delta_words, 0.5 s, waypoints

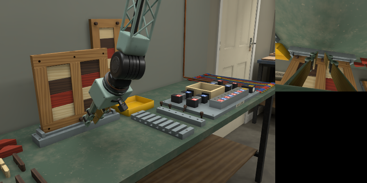R -198 365 868, -48 73 49, -72 -1 -69, 30. Base. Camera 412, -1 28 96, 100 3 0

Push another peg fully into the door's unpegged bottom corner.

R right 141 up 24 away 87 tipnear 23 ccw 12 tipright 20 B500500501
